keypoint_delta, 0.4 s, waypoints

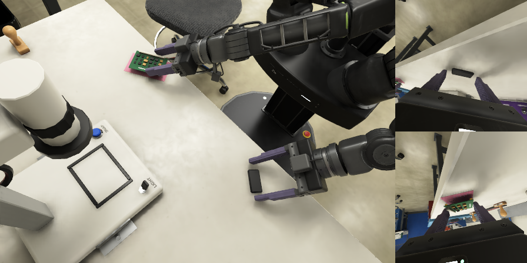R -72 569 512, -81 54 21, -25 1 -97, 69. L 204 580 169, -70 71 -4, 5 0 -100, 82. Camera 602, 8 89 45, 100 -9 0

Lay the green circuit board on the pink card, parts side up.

R498512501498500492503499507 L500504500499499500499499500
